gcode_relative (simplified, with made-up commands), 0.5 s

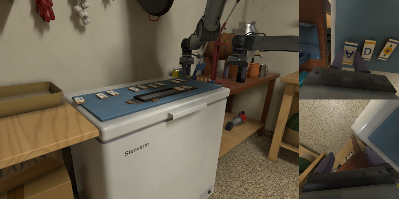R 464 -15 64, 0 0 -100, 0 100 0, 94. L 604 261 47, 0 0 -100, -62 79 0, 34. Base. Camera -629 492 271, 95 2 -31, 2 -100 0

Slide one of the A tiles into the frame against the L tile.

T2 G91 G1 X-90.6 Y-4.1 Z4.5 A0.0 B0.1 C0.9 S30.2
